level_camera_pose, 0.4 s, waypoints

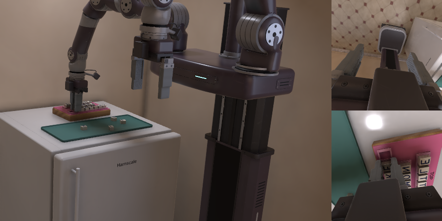R -336 504 1827, 0 100 0, -70 0 72, 20. L -19 234 1072, 0 100 0, -65 0 76, 94. Base. Camera 554, 2 26 97, 100 -8 0
R416626707500600500430500572020 L495558518500600500435500576094 B500500500

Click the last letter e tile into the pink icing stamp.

R416626707499600501430499572035
